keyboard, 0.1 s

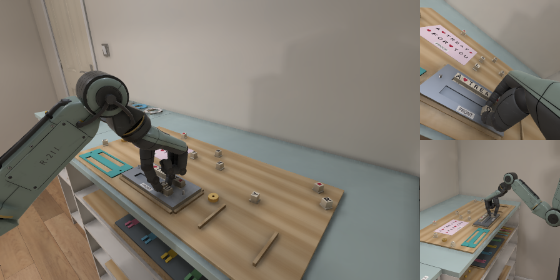R -118 312 463, -4 100 -6, 72 6 69, 4, tips 19 38 148, 21 70 151, 8 53 84, -13 49 74. Base. Camera 1220, 0 40 92, 100 1 0

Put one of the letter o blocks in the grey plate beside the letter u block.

> s1 i1 l1 x3
